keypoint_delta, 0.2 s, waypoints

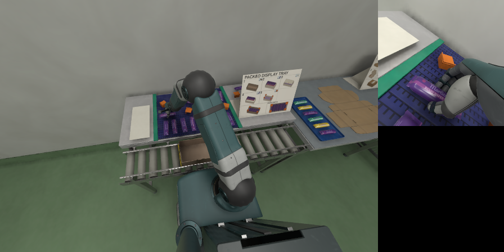R -159 728 598, -20 98 -5, -23 0 97, 30, tips 15 24 124, 21 68 125, 4 69 125. Base. Head -7 56. Camera 1610, 0 83 56, 100 0 0

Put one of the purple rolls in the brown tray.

R504470496509501509514503478t501516496i500490497m500495498 B500500500
